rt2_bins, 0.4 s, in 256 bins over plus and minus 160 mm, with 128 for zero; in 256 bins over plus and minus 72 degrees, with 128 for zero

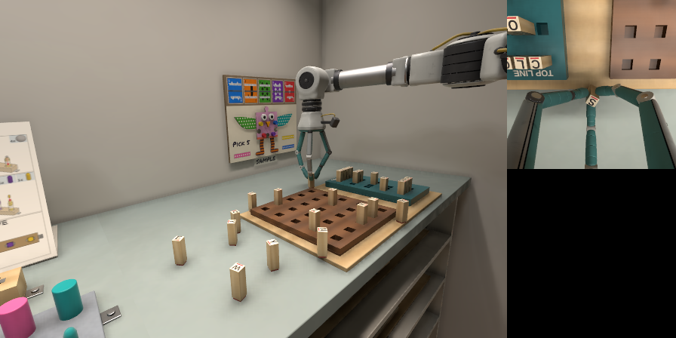R 710 -266 51, 0 0 -100, 43 90 0, 15, tips 0 -12 200, 13 6 200, -13 7 200. Base. Camera 183 303 258, 81 -53 -23, -56 -83 -5

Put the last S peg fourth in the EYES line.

0 99 95 175 128 128 143 255 128 127 128 130 128 128 126 129 128 128 128 128
